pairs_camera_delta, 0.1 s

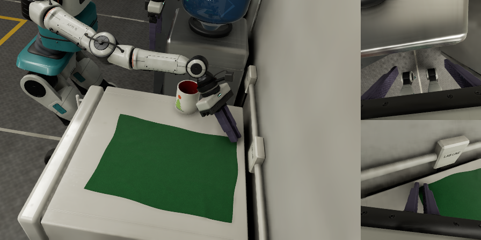R 178 54 965, 48 84 24, -60 52 -61, 12. L -105 -346 1243, -10 70 70, -12 69 -71, 128. Camera 717, 10 -70 -70

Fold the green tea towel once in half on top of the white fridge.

R: position x=-3 y=+5 z=+0 rotation rx=+0.5 ry=-0.1 rz=+0.1 grip=-4 | L: position x=+0 y=+0 z=+0
